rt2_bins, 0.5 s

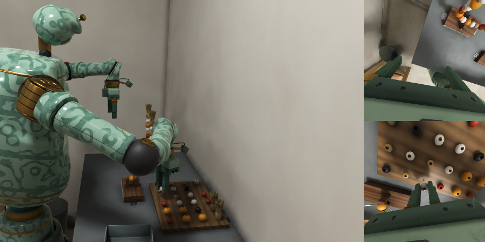R 457 -169 61, 0 0 -100, 41 -91 0, 19. L 360 332 214, 0 -1 -100, 1 -100 1, 110. Base. Camera 123 -1173 583, 35 90 -25, 94 -35 6

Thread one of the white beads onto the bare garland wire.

0 113 113 220 128 129 62 255 128 128 128 128 128 128 0 128 128 128
